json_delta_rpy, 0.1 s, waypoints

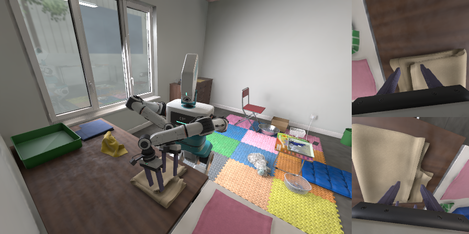R 419 69 823, 36 22 -91, 3 97 25, 70. L 537 64 821, 3 26 -97, -12 -96 -26, 70. Base. Camera 974 416 1478, -79 -45 -41, -51 86 3

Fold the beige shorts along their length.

{"right": {"position": {"x": -1.6, "y": -2.3, "z": -17.3}, "rotation": {"roll": -0.1, "pitch": 0.0, "yaw": -0.1}}, "left": {"position": {"x": -0.7, "y": -2.1, "z": -16.0}, "rotation": {"roll": -0.5, "pitch": -0.1, "yaw": 0.0}, "grip": 0.55}}
